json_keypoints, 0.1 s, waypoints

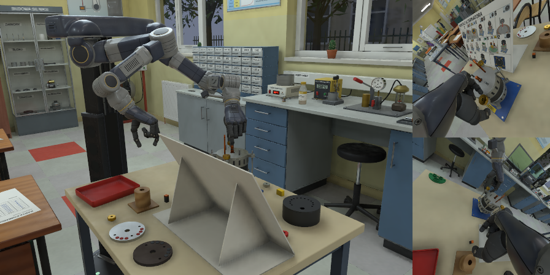R 402 -268 1022, 0 0 -100, 71 71 0, 23, tips 15 20 124, 15 73 125, 6 44 74, -10 40 66, -21 39 60. L 598 -26 987, 0 -2 -100, -61 79 -2, 23, tips 15 -20 124, 15 -73 125, 6 -43 73, -10 -40 64, -22 -40 57. Base. Camera 1171 -1107 1360, -51 81 -28, 85 53 -3
{"right": {"points": [402.7, -268.2, 1142.3, 387.1, -283.6, 1022.4, 417.6, -253.0, 1022.3], "thumb": [15.1, 20.2, 124.3], "index": [14.9, 72.9, 125.3], "middle": [6.5, 43.8, 74.5], "ring": [-10.1, 40.2, 65.7], "little": [-21.5, 38.8, 59.7]}, "left": {"points": [597.2, -23.2, 1106.8, 584.7, -8.6, 986.4, 610.6, -42.5, 987.2], "thumb": [15.1, -20.4, 124.3], "index": [15.4, -72.7, 124.9], "middle": [6.5, -43.4, 72.8], "ring": [-9.7, -40.2, 63.6], "little": [-21.6, -39.7, 57.4]}, "base": [0.0, 0.0, 0.000]}

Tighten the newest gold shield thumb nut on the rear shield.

{"right": {"points": [402.6, -268.6, 1142.2, 386.9, -283.8, 1022.3, 417.6, -254.0, 1022.1], "thumb": [14.2, 20.6, 124.2], "index": [14.9, 72.5, 125.4], "middle": [6.4, 43.8, 74.2], "little": [-21.2, 38.8, 59.7]}, "left": {"points": [570.0, -14.8, 1107.2, 557.5, -0.5, 986.8, 583.3, -34.3, 987.6], "thumb": [15.5, -20.1, 123.8], "middle": [6.5, -43.6, 73.1], "ring": [-9.7, -40.3, 65.9], "little": [-21.4, -39.4, 58.9]}, "base": [-0.1, -0.1, 0.000]}
